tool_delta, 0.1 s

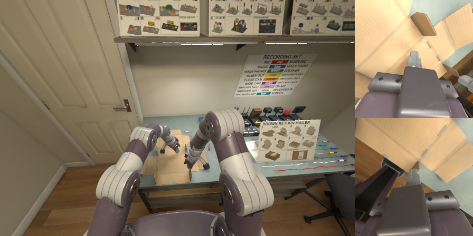R 76 695 367, -10 99 0, 61 7 79, 0. L -1 740 510, 36 93 2, 67 -24 -70, 0. Base. Head -5 40. Camera 792, 0 64 77, 100 0 0

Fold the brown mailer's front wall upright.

R464463505498496473501 L506510524497505527501 B500500500
